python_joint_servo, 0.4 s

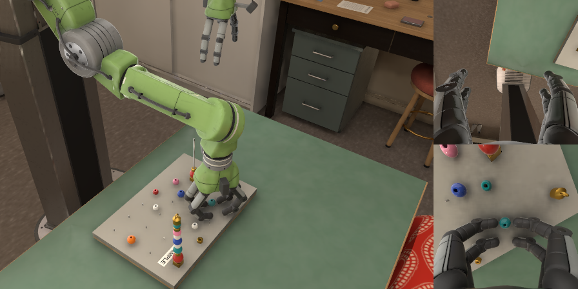R joints 9 9 15 60 148 101 99, 505 -265 17, 0 0 -100, 76 65 0, 22, tips 18 -19 130, 18 19 130, -18 18 130, -18 -19 130. L joints -16 -42 74 80 121 147 -133, 372 111 223, 0 0 -100, 0 -100 0, 126, tips 18 74 147, 18 -74 147, -18 -74 147, -18 74 147. Torso joints 795. Base. Camera 699 -861 726, -24 73 -63, 94 34 4
right.servo_j([0.155, 0.161, 0.264, 1.042, 2.591, 1.766, 1.732])
right.gripper.move(0.022)
right.move_thumb(0.018, -0.019, 0.130)
right.move_index(0.018, 0.019, 0.130)
right.move_middle(-0.018, 0.018, 0.130)
right.move_ring(-0.018, -0.019, 0.130)
left.servo_j([-0.288, -0.737, 1.296, 1.401, 2.105, 2.566, -2.319])
left.gripper.move(0.126)
left.move_thumb(0.018, 0.074, 0.147)
left.move_index(0.018, -0.074, 0.147)
left.move_middle(-0.018, -0.074, 0.147)
left.move_ring(-0.018, 0.074, 0.147)
torso.move(0.795)
base.move(0.000, 0.000, 0.000)

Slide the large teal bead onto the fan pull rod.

right.servo_j([0.155, 0.161, 0.264, 1.043, 2.592, 1.763, 1.733])
right.gripper.move(0.012)
right.move_thumb(0.018, -0.014, 0.131)
right.move_index(0.018, 0.014, 0.131)
right.move_middle(-0.018, 0.014, 0.131)
right.move_ring(-0.018, -0.014, 0.131)
